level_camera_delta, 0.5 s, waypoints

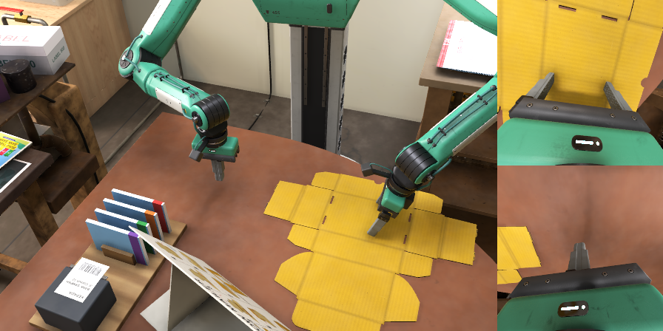R -141 936 1007, 0 100 0, -97 0 25, 0. L 260 994 890, -30 94 12, 37 0 93, 100. Base. Camera 1011, -5 67 74, 100 7 0

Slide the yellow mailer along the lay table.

R500500499500500500501 L429508573500493501500 B500500500
